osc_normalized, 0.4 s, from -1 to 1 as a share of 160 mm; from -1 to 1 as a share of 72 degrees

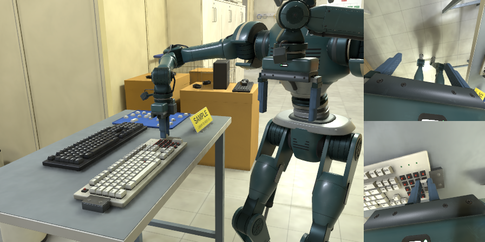R 413 -330 50, 0 0 -100, -92 -39 0, 17. L 489 170 228, 0 0 -100, 0 -100 0, 110. Base. Camera 1171 508 419, -68 -68 -28, -70 72 -3

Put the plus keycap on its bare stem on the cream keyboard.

[-0.007, 0.004, -0.071, 0.000, 0.000, 0.000, 0.75, 0.000, 0.000, 0.000, 0.000, 0.000, 0.000, -1.00, 0.000, 0.000, 0.000]
